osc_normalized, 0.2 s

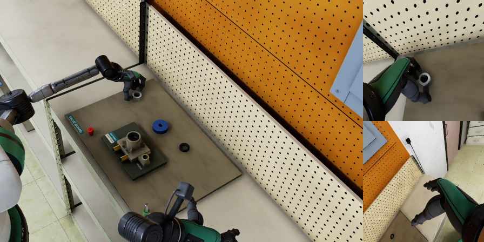R 550 -150 434, 44 70 -56, 70 -66 -28, 96, tips 15 -12 123, 21 106 124, 4 106 125, -13 107 122, -28 104 102. L 500 642 24, 18 -19 -97, -70 -71 2, 30, tips 16 -16 107, 16 -78 108, 6 -44 74, -10 -40 66, -21 -39 59. Base. Camera 321 -584 1261, 20 64 -74, 98 -20 8

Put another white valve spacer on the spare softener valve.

[0.000, 0.000, 0.000, 0.000, 0.000, 0.000, -1.00, 0.000, 0.000, 0.000, 0.000, 0.000, 0.000, 0.000, 0.000, 0.000, 0.000, 0.000, 0.000, 0.000, 0.000, 0.000, 0.012, 0.007, -0.017, 0.000, 0.000, 0.000, 0.37, 0.000, 0.000, 0.000, 0.000, 0.000, 0.000, 0.000, 0.000, 0.000, 0.000, 0.000, 0.000, 0.000, 0.000, 0.000, 0.000, 0.000, 0.000]
